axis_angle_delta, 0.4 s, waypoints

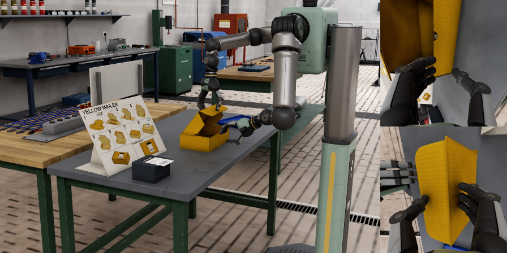R 517 26 195, -8 21 -97, 100 5 -7, 59, tips 0 -39 145, 23 37 147, 0 37 147, -23 37 147. L 396 80 80, 87 0 -49, -49 0 -87, 31, tips 0 26 145, 23 -24 147, 0 -23 146, -23 -24 146. Base. Camera -502 2035 661, 48 -85 -24, -87 -49 0

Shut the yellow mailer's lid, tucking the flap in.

right position: 0.0 0.0 0.0; rotation: -0.66 -0.72 0.23 0.2; gripper: 5.9; thumb: 0.0 0.0 0.0; index: 0.0 0.0 0.0; middle: 0.0 0.0 0.0; ring: 0.0 0.0 0.0
left position: 1.2 0.0 -0.2; rotation: -0.36 0.92 0.14 1.7; gripper: 3.2; thumb: 0.0 0.0 0.0; index: 0.0 0.0 0.0; middle: 0.0 0.0 0.0; ring: 0.0 0.0 0.0
base: 0.0 0.0 0.0
